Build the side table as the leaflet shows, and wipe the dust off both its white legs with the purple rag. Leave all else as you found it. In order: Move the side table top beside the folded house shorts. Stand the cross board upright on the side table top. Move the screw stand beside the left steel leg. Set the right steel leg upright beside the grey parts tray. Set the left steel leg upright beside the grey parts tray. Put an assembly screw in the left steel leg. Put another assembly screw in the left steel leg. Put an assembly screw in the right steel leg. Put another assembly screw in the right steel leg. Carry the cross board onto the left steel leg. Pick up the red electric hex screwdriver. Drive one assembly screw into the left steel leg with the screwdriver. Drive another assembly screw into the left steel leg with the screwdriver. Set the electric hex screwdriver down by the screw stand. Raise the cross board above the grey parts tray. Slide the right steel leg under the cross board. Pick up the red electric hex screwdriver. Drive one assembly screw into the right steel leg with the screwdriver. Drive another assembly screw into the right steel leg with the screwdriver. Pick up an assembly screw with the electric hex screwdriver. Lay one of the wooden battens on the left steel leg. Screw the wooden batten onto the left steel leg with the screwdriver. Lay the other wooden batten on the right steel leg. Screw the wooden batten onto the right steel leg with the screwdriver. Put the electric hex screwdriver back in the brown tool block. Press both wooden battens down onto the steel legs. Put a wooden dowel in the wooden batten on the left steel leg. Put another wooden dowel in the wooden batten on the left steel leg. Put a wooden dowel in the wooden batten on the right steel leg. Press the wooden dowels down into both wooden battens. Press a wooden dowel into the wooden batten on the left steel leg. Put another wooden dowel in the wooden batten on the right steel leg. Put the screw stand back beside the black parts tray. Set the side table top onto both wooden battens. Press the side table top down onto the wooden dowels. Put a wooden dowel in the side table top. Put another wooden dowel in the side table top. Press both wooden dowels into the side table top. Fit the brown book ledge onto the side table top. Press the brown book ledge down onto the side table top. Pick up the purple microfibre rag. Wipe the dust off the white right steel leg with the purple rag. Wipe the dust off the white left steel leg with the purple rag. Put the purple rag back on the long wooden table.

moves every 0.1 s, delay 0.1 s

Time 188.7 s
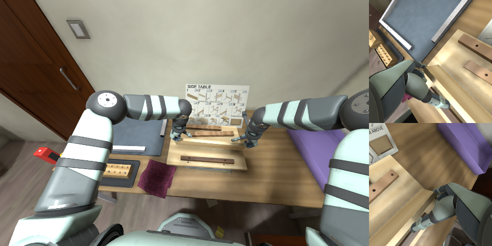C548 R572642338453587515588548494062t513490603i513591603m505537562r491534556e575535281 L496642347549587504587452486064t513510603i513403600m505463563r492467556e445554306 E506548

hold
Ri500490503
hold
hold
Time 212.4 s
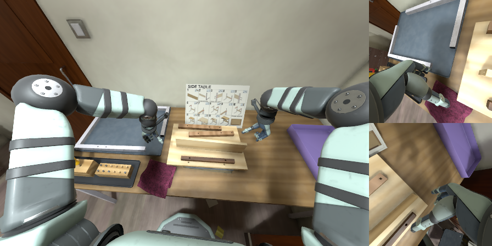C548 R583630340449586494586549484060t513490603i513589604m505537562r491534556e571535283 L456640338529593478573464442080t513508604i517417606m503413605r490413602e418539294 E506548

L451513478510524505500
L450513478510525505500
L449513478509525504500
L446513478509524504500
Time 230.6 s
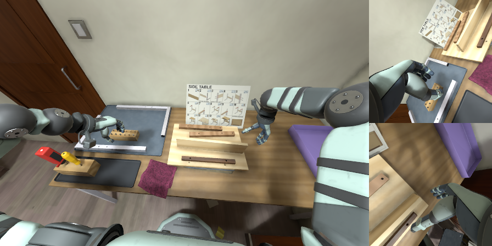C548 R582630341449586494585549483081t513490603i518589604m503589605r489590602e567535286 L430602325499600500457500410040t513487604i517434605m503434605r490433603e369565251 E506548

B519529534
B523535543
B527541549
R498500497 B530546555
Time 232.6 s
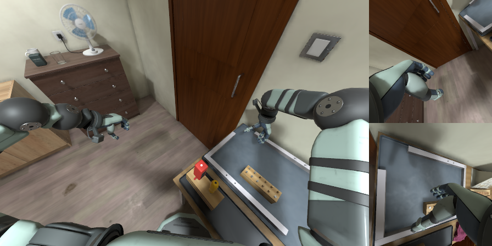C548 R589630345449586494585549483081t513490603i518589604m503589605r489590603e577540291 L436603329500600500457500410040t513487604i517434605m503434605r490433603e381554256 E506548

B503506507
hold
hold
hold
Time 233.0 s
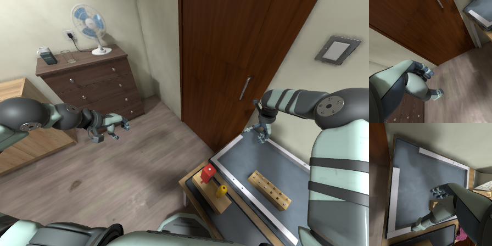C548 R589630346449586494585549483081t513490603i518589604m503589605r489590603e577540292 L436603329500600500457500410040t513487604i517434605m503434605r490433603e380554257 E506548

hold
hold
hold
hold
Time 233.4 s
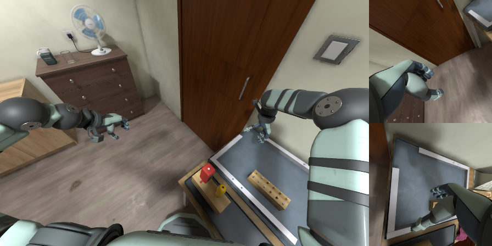C548 R588630346449586494585549483081t513490603i518589604m503589605r489590603e576540292 L435603330500600500457500410040t513487604i517434605m503434605r490433603e380554257 E506548

hold
R505501497501499499500t500503501i500493501m500496500r500497500
R511503494501497497500t500506501i500489501m500493500r500494500
R525508489503494493500t500509501i500488501m500490500r500491500
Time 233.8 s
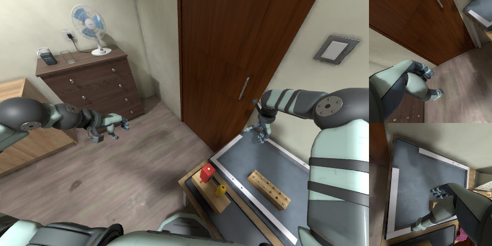C548 R589631346451587494586548484081t513491604i518585605m503587605r489588603e577539291 L435603330500600500457500410040t513487604i517434605m503434605r490433603e380554257 E506548

R538513483505491489500t500510500i500489500m500489500r500490500
R546515479505489487500t500510500i500489500m500489500r500489500
R550516478506488486500t500511500i500489500m500489500r500489500
R552517477506488485500t500511500i500495500m500489500r500489500
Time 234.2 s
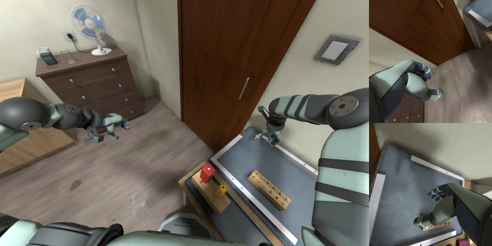C548 R607637339466594494594534500056t513503604i518570605m503574605r489575603e583538288 L435603330500600500457500410040t513487604i517434605m503434605r490433603e380554257 E506548

R552517477506488485500t500506500i500496500m500495500r500494500
R551517477506488485500t500504500m500495500r500495500
R551518477507488485500t500503500i500498500r500497500
R551518477507488485500t500499500m501500500
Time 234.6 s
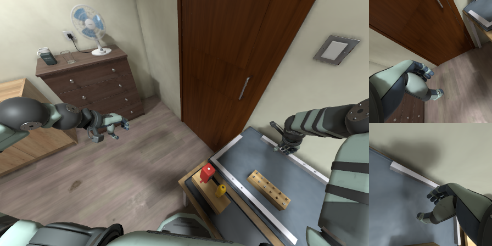C548 R630645329489599499597512520041t513512605i518565605m503565605r489566603e591540285 L435603330500600500457500410040t513487604i517434605m503434605r490433603e380554257 E506548

R551518477506488485500t500510499i500493499m500498500
R551517477506488485500t500501500i500499500m500499500
R551517477507488485500t500505500i500498500m500498500
R551518476507488485500t500498500i500503500m500500501
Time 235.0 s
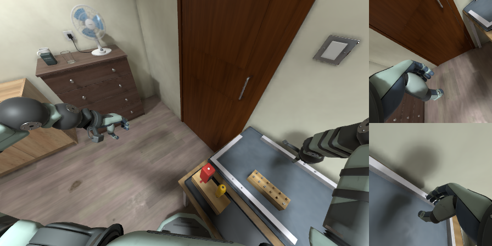C548 R653653320510599508592488538033t513516604i518561605m503563605r489565603e602549282 L435603330500600500457500410040t513487604i517434605m503434605r490433603e380554257 E506548

R551518476506488485500i500502500m500501500
R548517478506488486500
R542515481506489488500
R528510486504493492500
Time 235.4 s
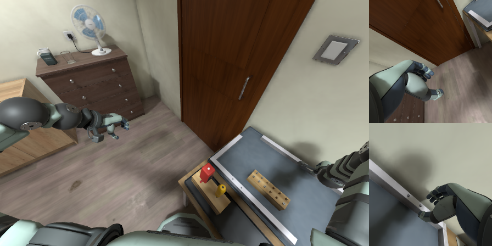C548 R675661311528594520579466551036t513515604i518563605m503564605r489565603e611565277 L435603330500600500457500410040t513487604i517434605m503434605r490433603e380554258 E506548

R515504492503496495500
R505500497
hold
hold
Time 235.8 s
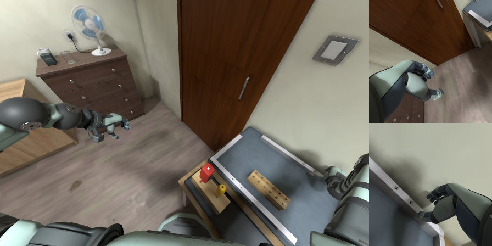C548 R681663308533591525573459554036t513515604i518563605m503564605r489565603e613570276 L435603330500600500457500410040t513487604i517434605m503434605r490433603e380554258 E506548

hold
hold
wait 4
R501499500
hold
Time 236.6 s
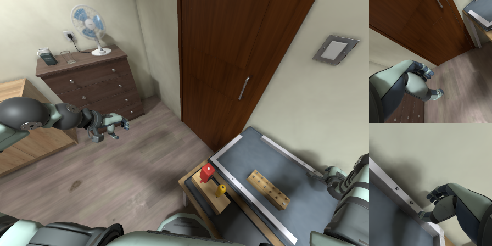C548 R681663308533591525573459554036t513515604i518563605m503564605r489565603e613570276 L435603330500600500457500410040t513487604i517434605m503434605r490433603e380554258 E506548

R500499499
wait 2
R500500500499500501500
R502503502
R504507504498500503500
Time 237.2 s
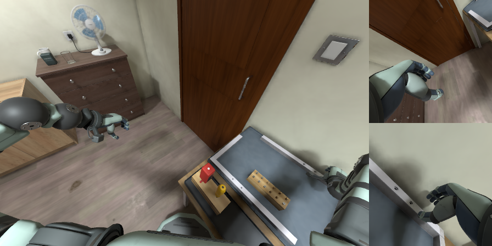C548 R681663308532592524574460554036t513515604i518563605m503564605r489565603e613570276 L435603330500600500457500410040t513487604i517434605m503434605r490433603e380554258 E506548

R506511505496500504500
R505513506497500504500
R504513505498500503500
R502511503
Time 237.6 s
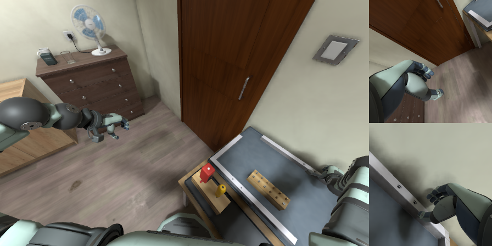C548 R684669311527594520576467556036t513515604i518563605m503564605r489565603e614576276 L435603330500600500457500410040t513487604i517434605m503434605r490433603e380554258 E506548

R501510500
R500509499
R500508500
R500505500
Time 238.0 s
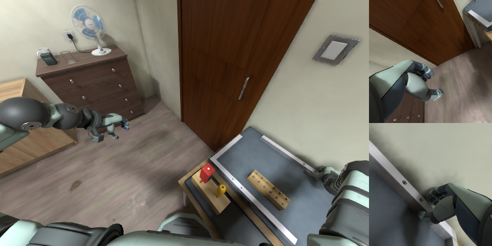C548 R684673312526595519576468556036t513515604i518563605m503564605r489565603e614581275 L435603330500600500457500410040t513487604i517434605m503434605r490433603e380554258 E506548

R500502499
R500500499
hold
hold
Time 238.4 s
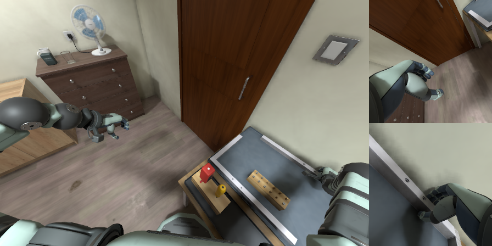C548 R685675312526595519576467556036t513515604i518563605m503564605r489565603e614582275 L435603330500600500457500410040t513487604i517434605m503434605r490433603e380554258 E506548

Rt500502500i500499500m500499500r500497499
Rt500505500i500496500m500495500r500494500
hold
Rt500504500i500496500m500495500r500495500
Rt500499500i500496500m500495500r500494500
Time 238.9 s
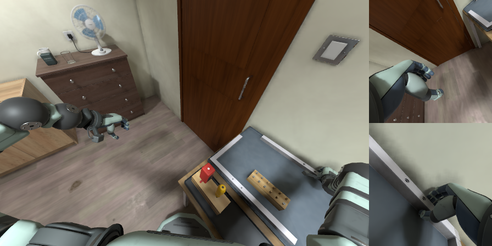C548 R685675312526595519576467556028t513518604i518559605m503559605r489559603e614582275 L435603330500600500457500410040t513487604i517434605m503434605r490433603e380554258 E506548

Ri500496500m500495500r500494500
Ri500496500m500495500r500499500
Ri500496500m499500500
Ri500496500m500501500r500501499
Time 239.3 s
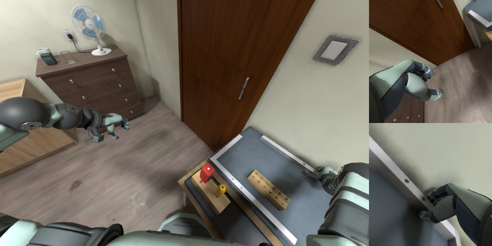C548 R685675312526595519576467556026t513516604i518555605m503556606r489557603e614582275 L435603330500600500457500410040t513487604i517434605m503434605r490433603e380554258 E506548

Rt500508499i500497499m500497499r500497499
Rt502521495i499490497m501493498r500496499
Rt503532488i499483493m501489496r501495499
Rt504533487i499481493r501494498
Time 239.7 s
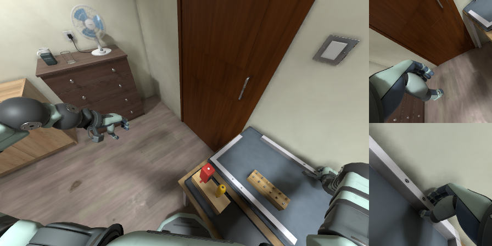C548 R685675312526595519576468556022t513520604i518554605m504555605r489556602e614582275 L435603330500600500457500410040t513487604i517434605m503434605r490433603e380554258 E506548

R499499499500500500500t504533486i499480492m500488495
hold
hold
hold
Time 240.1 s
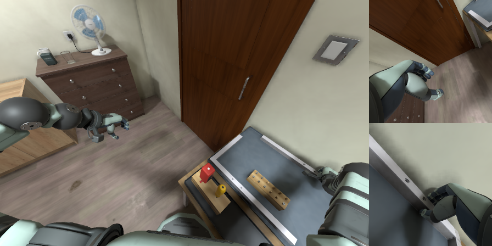C548 R684675312526595519576468557021t513521604i517554605m503555605r490556602e614582275 L435603330500600500457500410040t513487604i517434605m503434605r490433603e380554258 E506548

hold
hold
R498498499
R495498498
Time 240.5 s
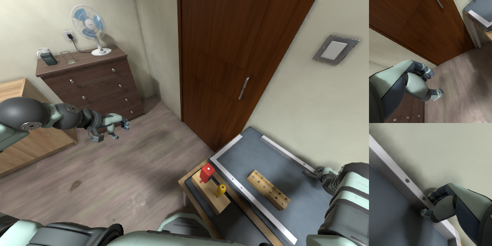C548 R684675312526595519576468557021t513521604i517554605m503555605r490556602e614582275 L435603330500600500457500410040t513487604i517434605m503434605r490433603e380554258 E506548

R488498496
R481497493
R476497492
R475498492
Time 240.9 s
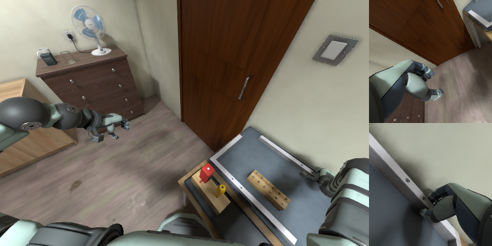C548 R677674309526595519576468557021t513521604i517554605m503555605r490556602e612577277 L435603330500600500457500410040t513487604i517434605m503434605r490433603e379554258 E506548

R474498492
R473498491
R473498491
R474499491t501532487r500496499
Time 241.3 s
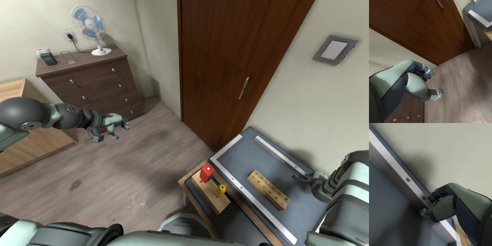C548 R666674306526595519576468556021t514521604i517555605m503554605r490555602e610572279 L435603330500600500457500410040t513487604i517434605m503434605r490433603e380554257 E506548

R476499491
R479499492
R485499494
R491499497
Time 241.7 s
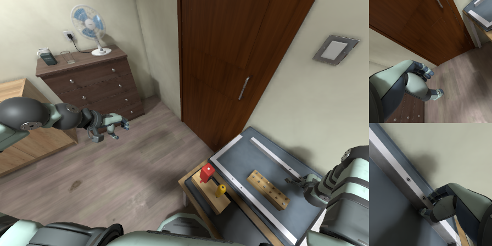C548 R657674303526595519576468556021t514521604i517555605m503554605r489555602e609569280 L435603330500600500457500410040t513487604i517434605m503434605r490433603e380554258 E506548

hold
hold
hold
hold
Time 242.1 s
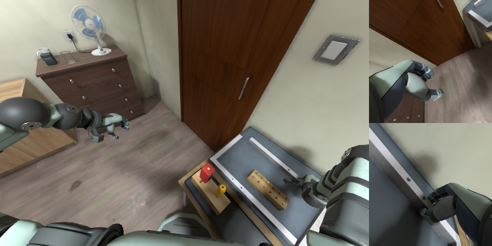C548 R656675303526595519576468556021t514521604i517555605m503554605r489555602e609569281 L435603330500600500457500410040t513487604i517434605m503434605r490433603e380554258 E506548

Rt499532487
hold
hold
hold
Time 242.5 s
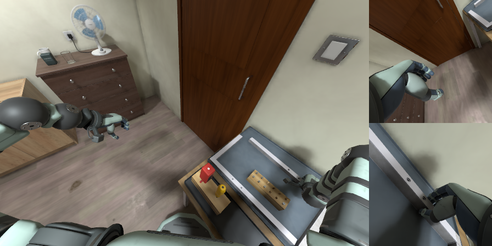C548 R656675303526595519576468556021t514521604i517555605m503554605r489555602e609569280 L435603330500600500457500410040t513487604i517434605m503434605r490433603e380554258 E506548

hold
hold
hold
hold
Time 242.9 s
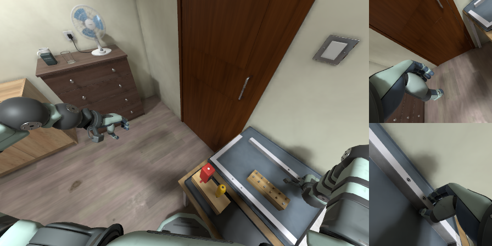C548 R656675303526595519576468556021t514521604i517555605m503554605r489555602e609569280 L435603330500600500457500410040t513487604i517434605m503434605r490433603e380554258 E506548

hold
hold
hold
hold
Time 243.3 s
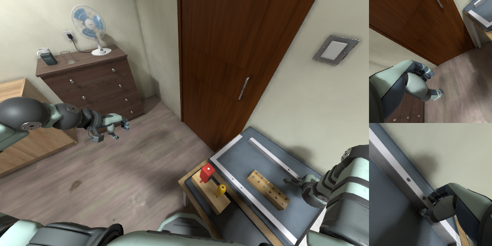C548 R656675303526595519576468556021t514521604i517555605m503554605r489555602e609569280 L435603330500600500457500410040t513487604i517434605m503434605r490433603e380554258 E506548

Rt498532486
hold
hold
hold
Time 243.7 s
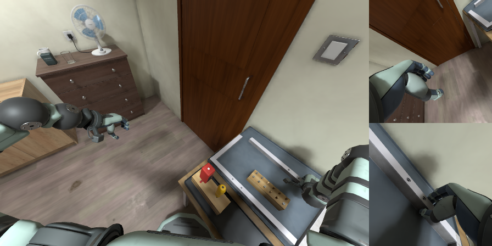C548 R656675303526595519576468556021t513521604i517555605m503554605r489555602e609569280 L435603330500600500457500410040t513487604i517434605m503434605r490433603e380554258 E506548

hold
hold
hold
hold
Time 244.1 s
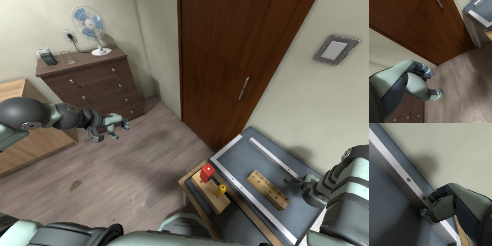C548 R656675303526595519576468556021t513521604i517555605m503554605r489555602e609569280 L435603330500600500457500410040t513487604i517434605m503434605r490433603e380554258 E506548

hold
hold
hold
hold
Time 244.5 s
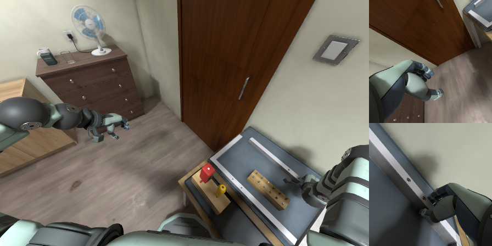C548 R656675303526595519576468556021t513521604i517555605m503554605r489555602e609569280 L435603330500600500457500410040t513487604i517434605m503434605r490433603e380554258 E506548

hold
hold
Rt497532486
hold
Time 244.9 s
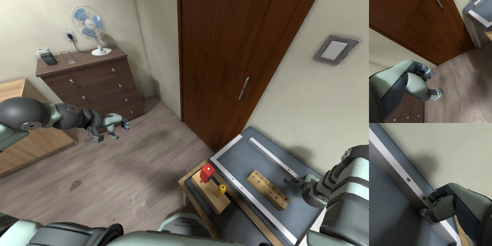C548 R656675303526595519576468556021t513521604i517555605m503554605r489555602e609569280 L435603330500600500457500410040t513487604i517434605m503434605r490433603e380554257 E506548

hold
hold
hold
hold
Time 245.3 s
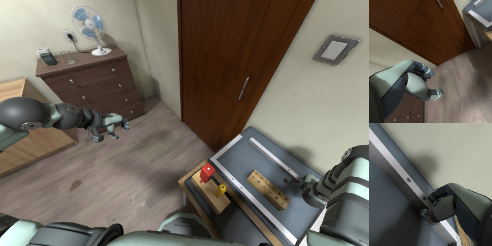C548 R656675303526595519576468556021t513521604i517555605m503554605r489555602e609569280 L435603330500600500457500410040t513487604i517434605m503434605r490433603e380554258 E506548

hold
hold
hold
hold
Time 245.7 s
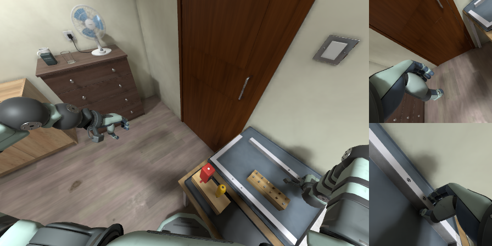C548 R656675303526595519576468556021t513521604i516555605m503554605r489555602e609569280 L435603330500600500457500410040t513487604i517434605m503434605r490433603e380554258 E506548

hold
hold
hold
hold
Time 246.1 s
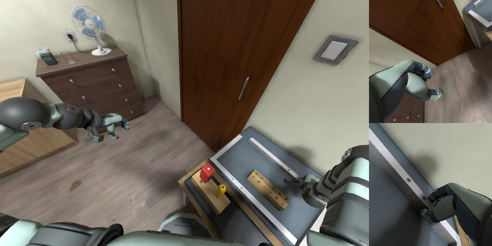C548 R656675303526595519576468556021t513521604i516555605m503554605r489555602e609569280 L435603330500600500457500410040t513487604i517434605m503434605r490433603e380554258 E506548

hold
R500498499500497499500
R500498499500494499500
R501499500500493499500
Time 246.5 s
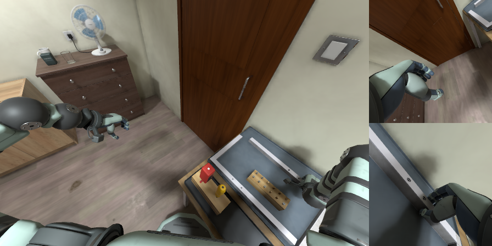C548 R657675303525595520574468559021t513521604i516555605m503554605r489554602e608570281 L435603330500600500457500410040t513487604i517434605m503434605r490433603e380554258 E506548

R501499500500493500500
hold
Rt496532487i501478491
R499498500501499499500
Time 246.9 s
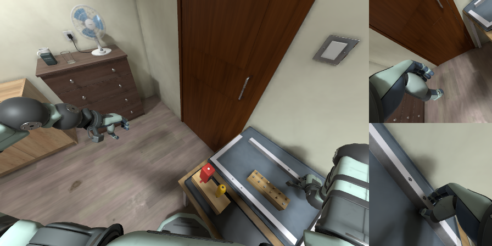C548 R657675303523595521571469563021t514521604i518555606m503554605r489554602e607571283 L435603330500600500457500410040t513487604i517434605m503434605r490433603e380554258 E506548

Rt495532486i499479491r500498500
Ri495483493m501490496
hold
Ri497481492r500496499
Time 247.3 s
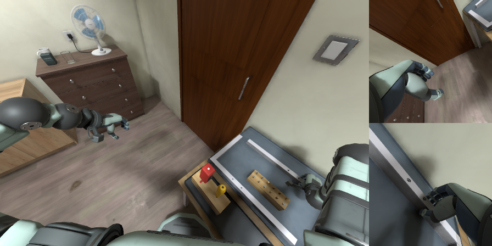C548 R657674303523595521571468563021t511520604i519555606m503554605r489555602e607571283 L435603330500600500457500410040t513487604i517434605m503434605r490433603e380554257 E506548

R500498498
hold
hold
hold
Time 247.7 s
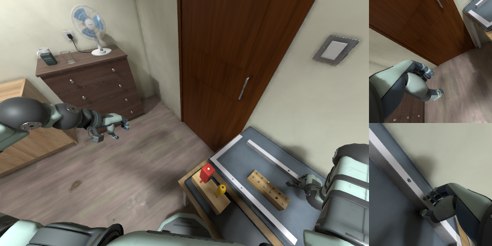C548 R657674303524595521571468563021t511520604i520555606m503554605r489554602e607572283 L435603330500600500457500410040t513487604i517434605m503434605r490433603e380554257 E506548

Rt499532487r501495499
hold
Rt499528490i497484494m500490496r501496499
Rt499512497i499493498m500496498r500498499
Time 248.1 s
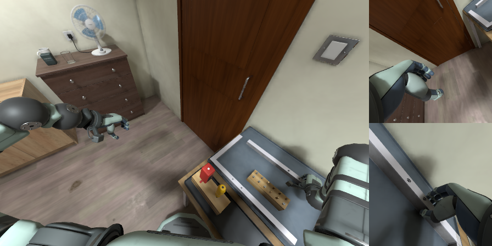C548 R657674303524595521571468563021t511520604i520555606m503554605r489554603e607572283 L435603330500600500457500410040t513487604i517434605m503434605r490433603e380554257 E506548

Rt499500500i501500500m501500500r499500500
Rt499500500i501501500m501501500r500501500
Rt499500500i500501500m500501500r500501500
Ri500501500m500501500r500502500
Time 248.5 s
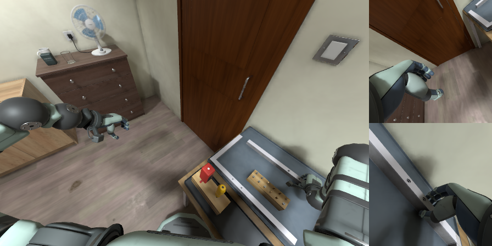C548 R657674303524595522570468563026t512518605i521557606m504555606r489555603e607572283 L435603330500600500457500410040t513487604i517434605m503434605r490433603e380554258 E506548

Rt500499500i500502500m500502500r500503500
R500499499t500496499i500506499m500506499r500507500
Rt501493499i498508499m500509499r500509499
Rt501495500m500508500r501508499
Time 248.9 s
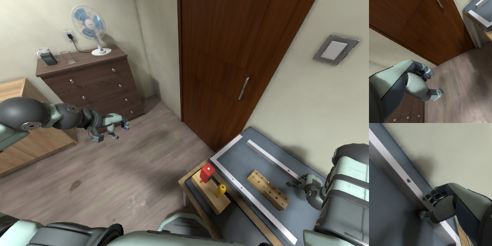C548 R657674303524595522570468563035t512514604i520562605m503561605r489562603e607572283 L435603330500600500457500410040t513487604i517434605m503434605r490433603e380554258 E506548

Rt501498500i498504500r501504500
hold
Rt500501500i499500500
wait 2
R500496499
R499490500
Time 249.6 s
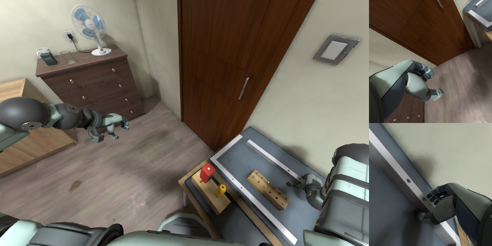C548 R657674303524595522570468563041t512512604i518566605m504566605r490566602e607571283 L435603330500600500457500410040t513487604i517434605m503434605r490433603e380554258 E506548

R495481505499500501500
R491473512498501502500
R483473523496502504500
R476477533495502506500
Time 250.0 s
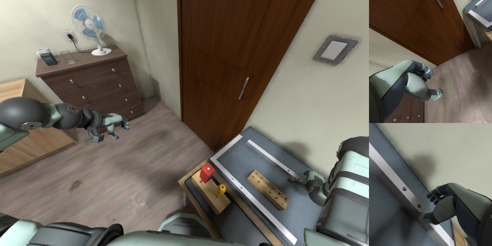C548 R654665307522596519572471563041t512512604i518566605m504566605r490566602e603559285 L435603330500600500457500410040t513487604i517434605m503434605r490433603e380554258 E506548

R471484540495502507500
R469490543495503507500
R469495544495503506500
R469498544495502505500
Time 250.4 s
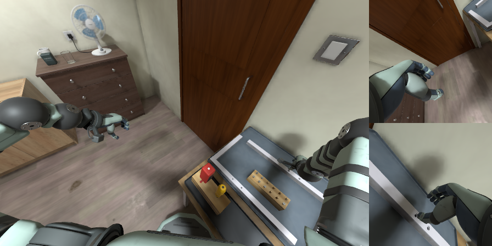C548 R641660325513599511576483563041t512512604i518566605m504566605r490566602e594552289 L435603330500600500457500410040t513487604i517434605m503434605r490433603e380554258 E506548

R468500544495502505500
R468501543496502506500
R468502544496502505500
R468503543496502505500
